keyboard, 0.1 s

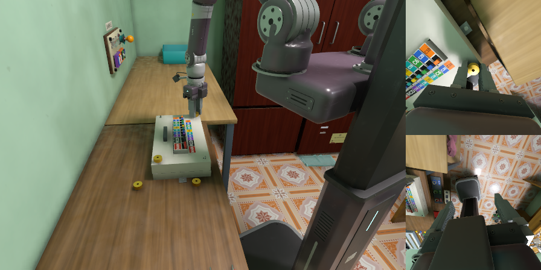R 337 132 1031, 0 100 0, 89 0 46, 94. L -22 428 885, 0 100 -1, 63 0 78, 27. Base. Camera 502, 1 52 86, 100 -2 0

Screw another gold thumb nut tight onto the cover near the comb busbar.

L> z10
